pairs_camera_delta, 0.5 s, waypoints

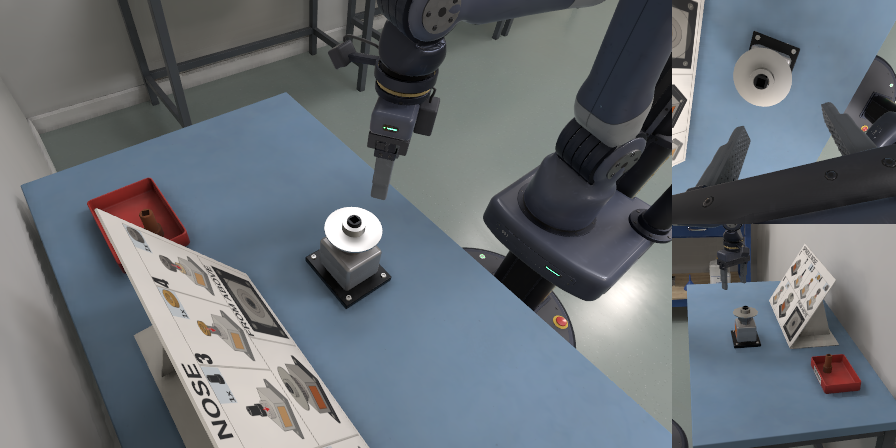R 70 -76 569, -6 64 76, 29 -72 63, 77. Camera 612, 6 -64 -76

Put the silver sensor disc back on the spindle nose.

position x=+29 y=-11 z=+5 rotation rx=+0.1 ry=+0.2 rz=-0.1 grip=+2
